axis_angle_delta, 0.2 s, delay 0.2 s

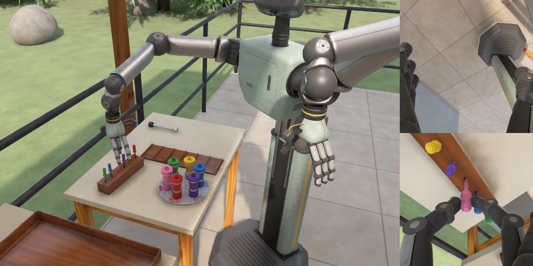R 643 -284 162, 0 -1 -100, 0 100 -1, 9, tips 0 -15 145, 23 93 137, 0 12 146, -23 92 137. L 336 448 437, 0 0 -100, 0 -100 0, 126, tips 0 76 145, 23 -74 147, 0 -74 147, -23 -74 147. Base. Camera 974 967 974, -44 -74 -50, -86 50 1

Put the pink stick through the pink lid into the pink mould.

right position: -5.1 5.6 5.2; rotation: -0.59 0.81 0.03 1.2; gripper: 0.0; thumb: 0.0 0.3 -0.1; index: 0.0 -0.3 0.2; middle: 0.0 -0.6 -0.2; ring: 0.0 -0.2 0.2
left position: 0.0 0.0 0.0
base: 0.0 0.0 0.0
